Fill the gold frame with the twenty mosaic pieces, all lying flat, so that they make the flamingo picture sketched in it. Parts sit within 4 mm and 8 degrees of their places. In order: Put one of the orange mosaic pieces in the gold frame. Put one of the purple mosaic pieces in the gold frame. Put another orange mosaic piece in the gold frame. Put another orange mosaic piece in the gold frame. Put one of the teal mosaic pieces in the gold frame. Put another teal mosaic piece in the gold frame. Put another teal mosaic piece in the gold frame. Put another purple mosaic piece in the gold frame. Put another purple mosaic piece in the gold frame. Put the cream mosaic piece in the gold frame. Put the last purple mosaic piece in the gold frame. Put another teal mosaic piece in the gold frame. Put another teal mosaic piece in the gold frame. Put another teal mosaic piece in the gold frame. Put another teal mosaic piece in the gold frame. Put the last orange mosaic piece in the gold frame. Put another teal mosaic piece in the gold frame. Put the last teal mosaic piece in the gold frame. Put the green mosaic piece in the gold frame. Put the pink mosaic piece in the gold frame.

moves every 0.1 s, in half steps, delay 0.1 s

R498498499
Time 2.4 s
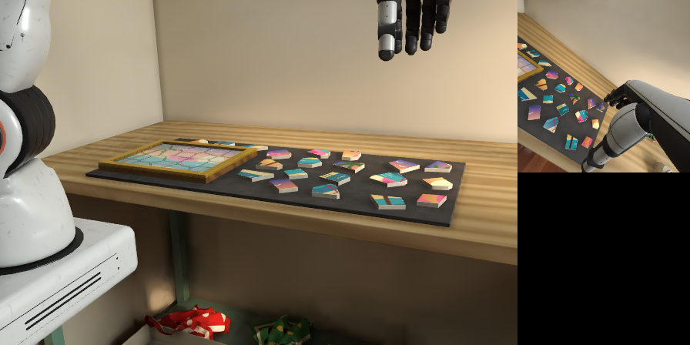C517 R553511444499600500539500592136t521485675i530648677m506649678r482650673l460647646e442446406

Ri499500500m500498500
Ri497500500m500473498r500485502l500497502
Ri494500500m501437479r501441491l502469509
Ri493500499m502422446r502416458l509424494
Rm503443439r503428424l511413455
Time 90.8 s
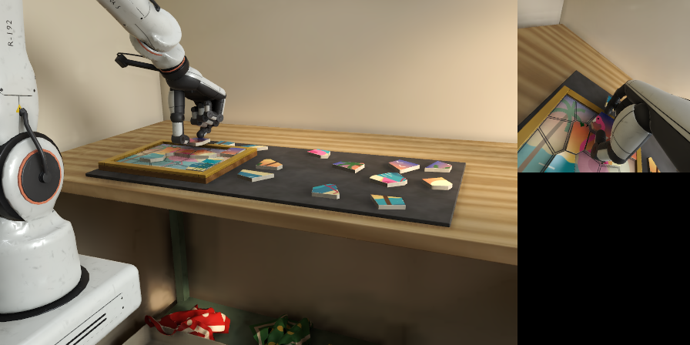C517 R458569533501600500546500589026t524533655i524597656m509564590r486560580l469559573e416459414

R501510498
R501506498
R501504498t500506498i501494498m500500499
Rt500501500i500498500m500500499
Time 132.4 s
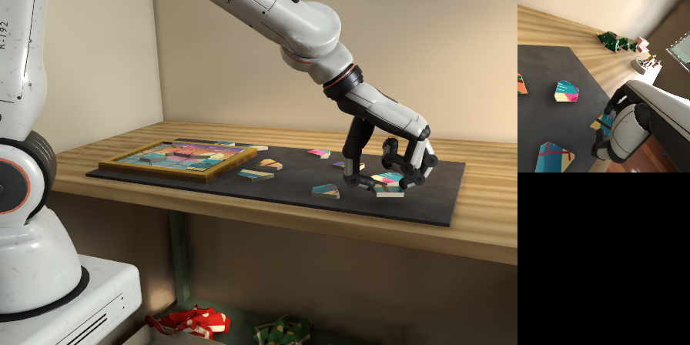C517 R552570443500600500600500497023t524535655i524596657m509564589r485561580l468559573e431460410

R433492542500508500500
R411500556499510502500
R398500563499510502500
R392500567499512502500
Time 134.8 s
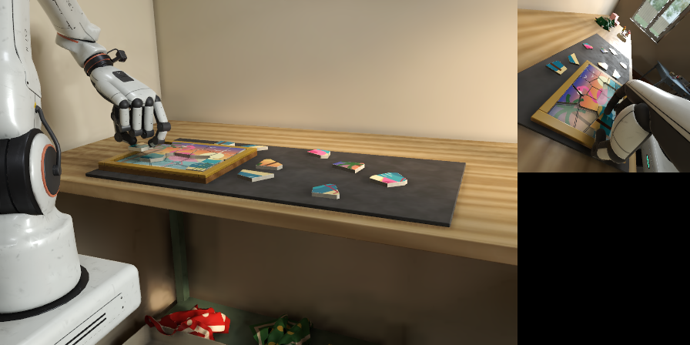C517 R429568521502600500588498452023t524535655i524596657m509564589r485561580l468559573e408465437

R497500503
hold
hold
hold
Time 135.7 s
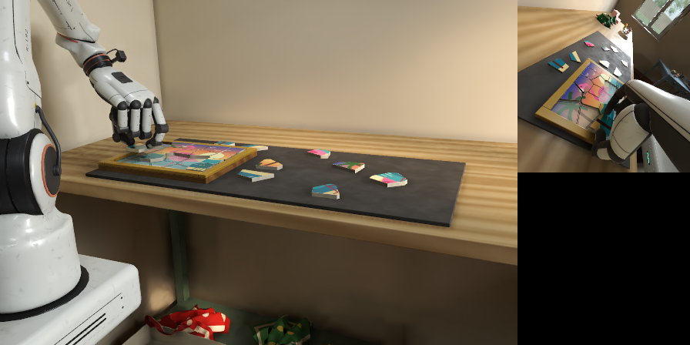C517 R428569522500600500588500452023t524535655i524596657m509564589r485561580l468559573e408465438

hold
R499502497
R500506496
R502510496
R501510498
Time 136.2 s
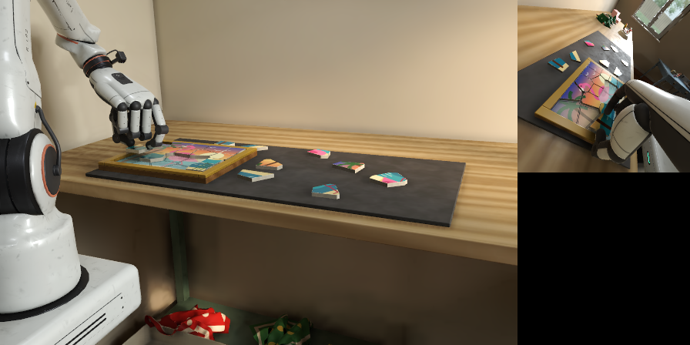C517 R428569522500600500588500452023t524535655i524596657m509564589r485561580l468559573e408465438

R501508498
R501504498t500507498i501493498
Rt500502499i500498499
R501500498500502500500t500499500i500501500
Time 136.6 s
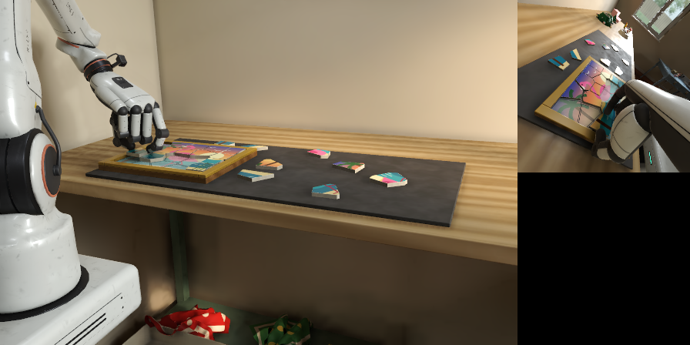C517 R428571522500600500588500452023t524535655i524596657m509564589r485561580l468559573e408465439

Rt500498500i500502500
Rt500497500i500503500
Rt500499500m500499505r500499502l501498503
Rm500499508r501495505
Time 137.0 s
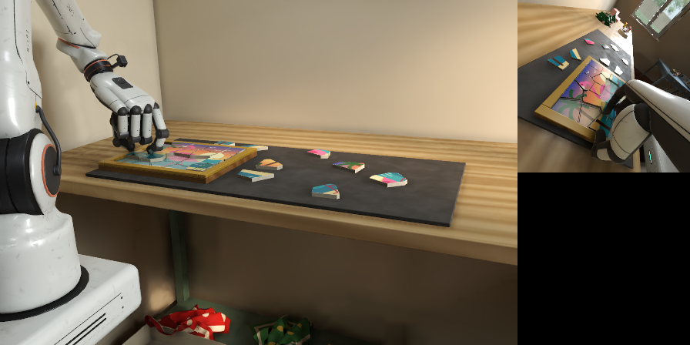C517 R428572522500600500587500451026t524534655i524598657m509564589r485561580l468559573e408465439

Rm500499508r500498508l501497508
Rm500500509r500499505l500499505
Rm500499508r500500504l501499504
Rr500500503l501500502
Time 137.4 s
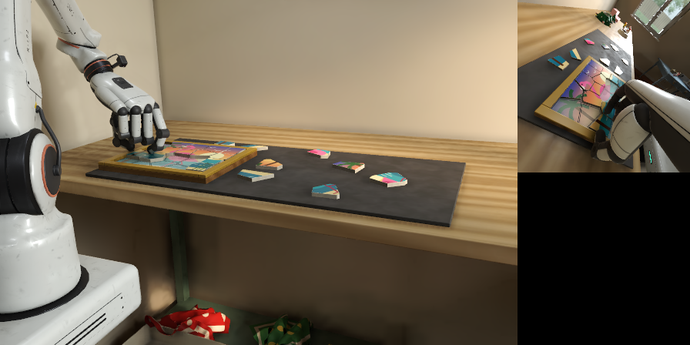C517 R428572522500600500587500451026t524534655i524599657m509563599r486558587l469556579e408465439

Rm500499503l501500502
Rr500500503l500500502
R502496496m500500501r500500503l500500503
R502490496r500500503
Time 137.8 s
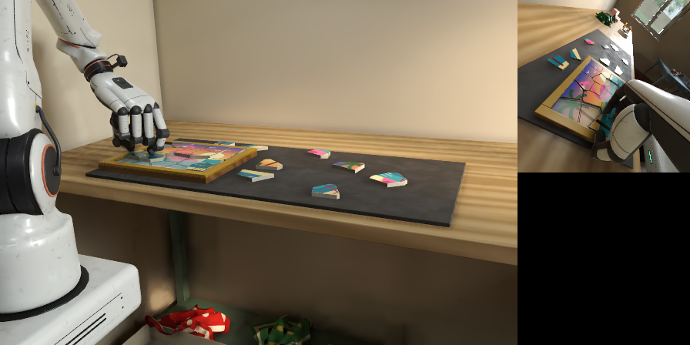C517 R428572522500600500587500451025t524534655i524599657m509561605r486557591l469556582e408465439

R503484499
R509482504l501499501
R519484511
R538490522
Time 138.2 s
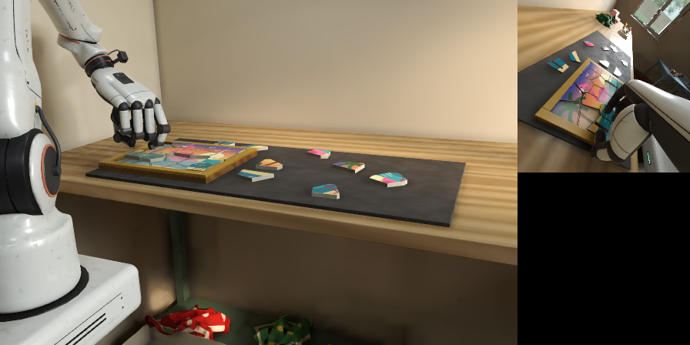C517 R429569522500600500587500451025t524534655i524599657m509562605r486557593l469556584e408465439

R555496534
R571500546500502500500
R583500554
R587500555501502498500
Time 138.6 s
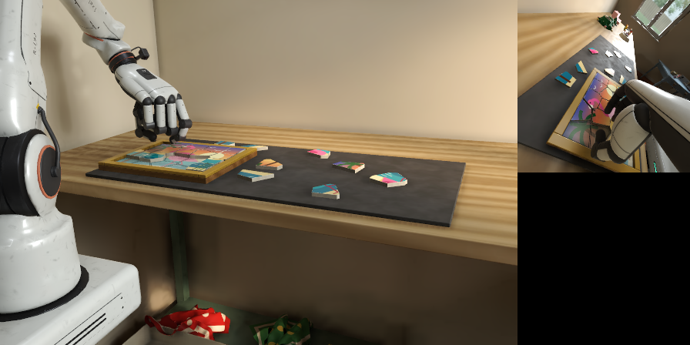C517 R442568531500600500587500450025t524534655i524599657m509562605r486557593l470555585e411468445

R589498556
R589498556503502499500
R588498553503502499500
R577498548
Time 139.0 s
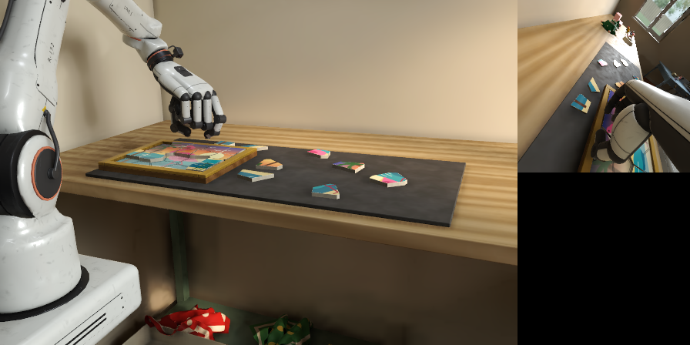C517 R461568543499600499586500449025t524534655i524599657m509562605r486557593l470555585e418475456

R561498539
R543506526
R526514516
R510512507503502499500
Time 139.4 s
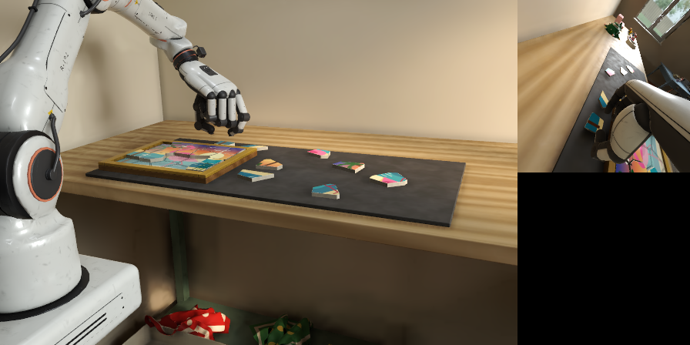C517 R473569551499600499586500448025t524534655i524599657m509562605r486557593l470555585e423482464

hold
R501498498501500498500
hold
hold
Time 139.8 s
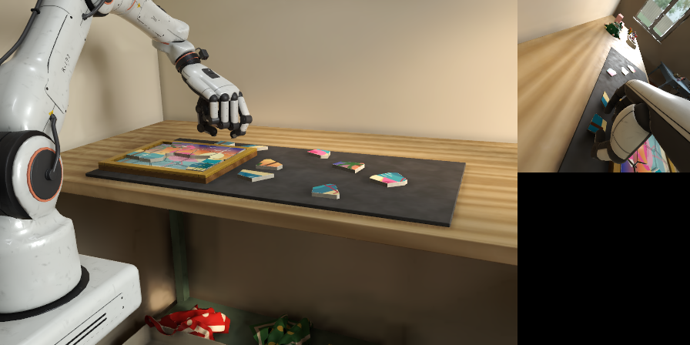C517 R474571552500600500585500448025t524534655i524599657m509562605r486557593l470555585e424483465

hold
hold
R499496497
hold
R499498497
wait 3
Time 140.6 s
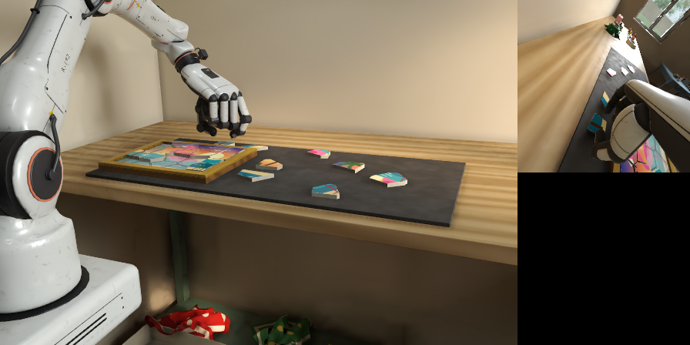C517 R474571551500600500585500448025t524534655i524599657m509562605r486557593l470555585e424483465

R500506500
R500512500
R501518498
R501518498
R501514498
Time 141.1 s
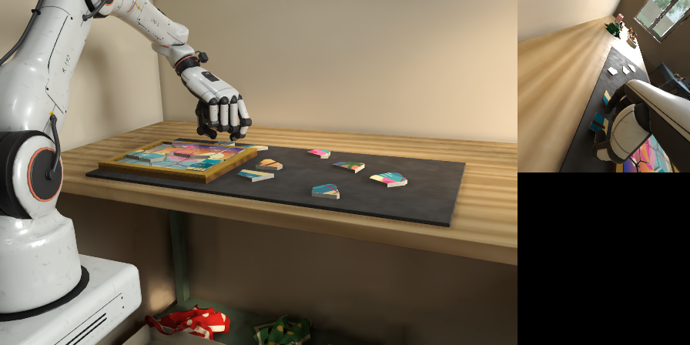C517 R474573552500600500585499448025t524534655i524599657m509562605r486557593l470555585e424484466

R501510498
hold
hold
hold
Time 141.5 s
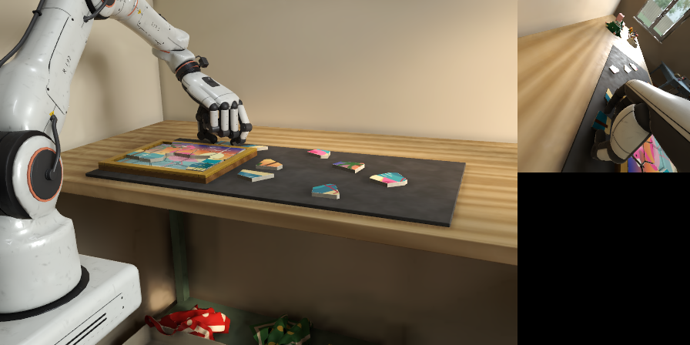C517 R474576552500600500585499448025t524534655i524599657m509562605r486557593l470555585e424484467

Rt500506500i500495500
hold
Ri500495500
Rt500498499i500499499
Rt500501498i501496498m500500499r500500499l500501499
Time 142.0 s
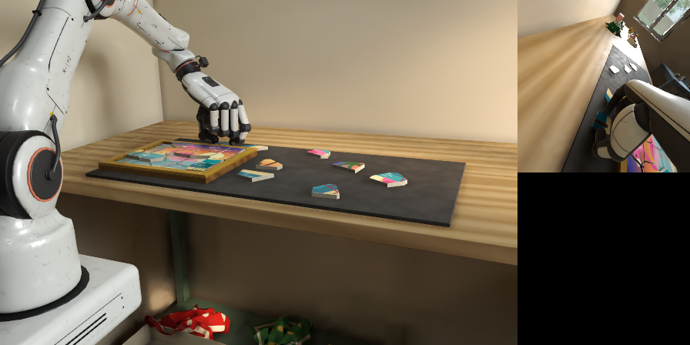C517 R474576552500600500585500448019t524538656i524595657m509562605r486557593l470555585e424484467

Rt500502498m500500496r500500497l500501497
Rt500504499i500496499m500499495r500500496l501500496
Ri500495499m500500495r500500496l501501496
Rt501505499i501494499m500500495r500500496l501501496
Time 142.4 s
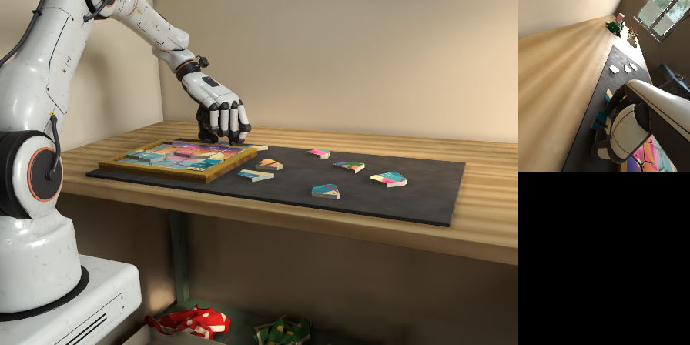C517 R474576552500600500585499448020t524537654i524594656m509561602r486557591l470556582e424484467

Rt501506498i501494498m500500496r500500496l500501497
Rt501508498i501493498m500500496r500501496l500501497
Ri501492497m500500496r500501496l500501497
R501498498
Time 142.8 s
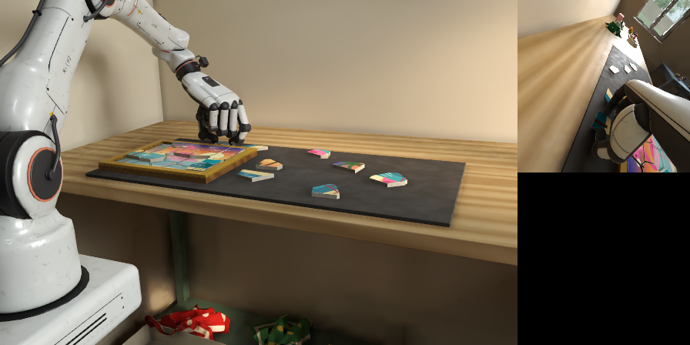C517 R474576552500600500585499448019t524537655i524594656m509561596r486558585l470557577e424484467

R501496498t501509497i502491497m500501496r500501497l500501497
R501494498
R501488498m500501497r499501497l500501497
R501476498m500502498r499502498
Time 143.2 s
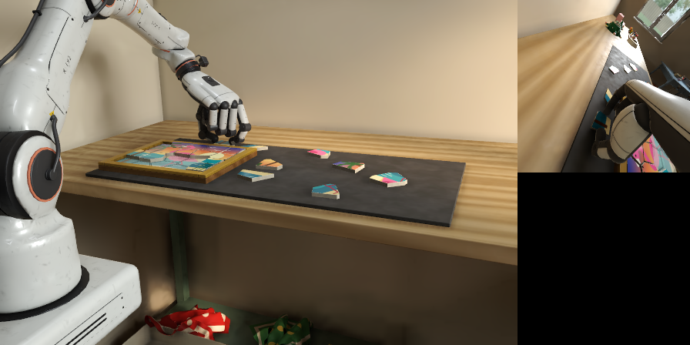C517 R474575552500600500585500448020t524537655i525594657m509562591r486559582l469559574e424484467

R494468493
R484466486
R469474472m500500499r500501499
R449486457
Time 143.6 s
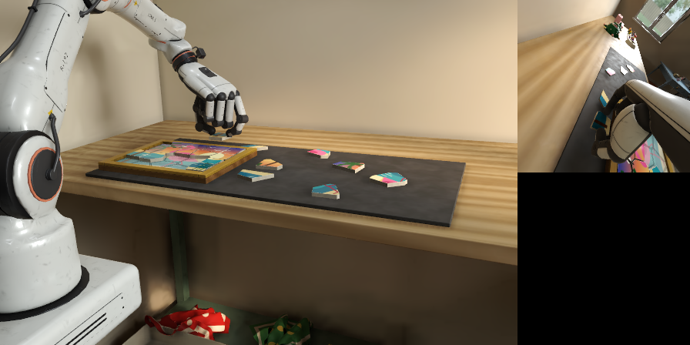C517 R472569550500600500585500448021t524537655i525594657m509564589r486560580l469559572e423482464

R431496440
R414498428500502500500
R404498421
R400498417
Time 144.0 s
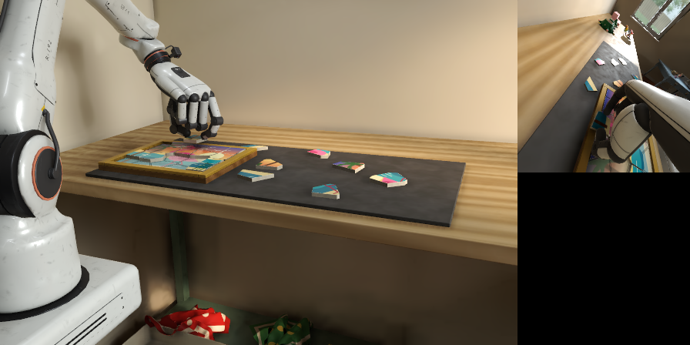C517 R455568537501600501585500447021t524537655i525594657m509564589r486561580l469559572e417473453

R401498417
R401496417
R408494423
R421494433
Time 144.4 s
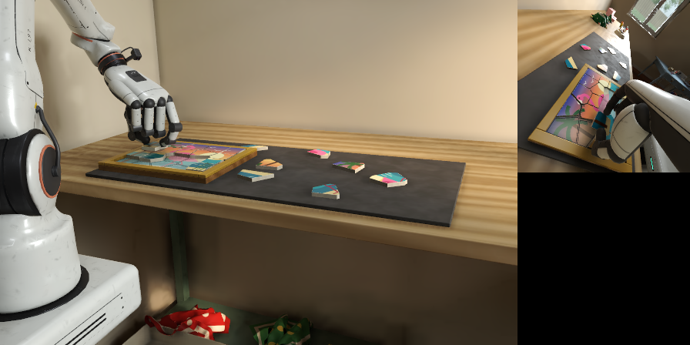C517 R434568520501600501585499447021t524537655i525594657m509564589r486561580l469559572e410465438

R442498449
R460504466
R480506482497502503500
R493504492
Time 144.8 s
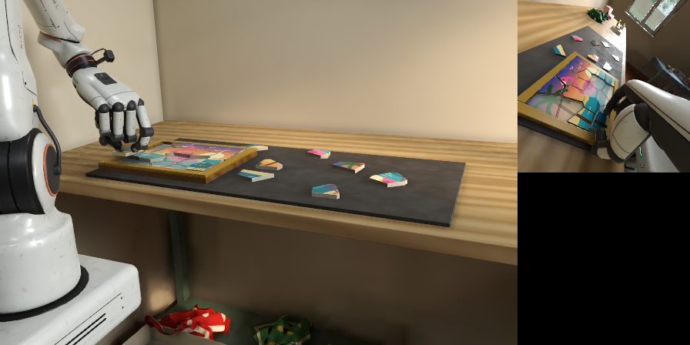C517 R423568511501600501585499447021t524537655i525594657m509564589r486561580l469559572e408462430

hold
hold
hold
hold
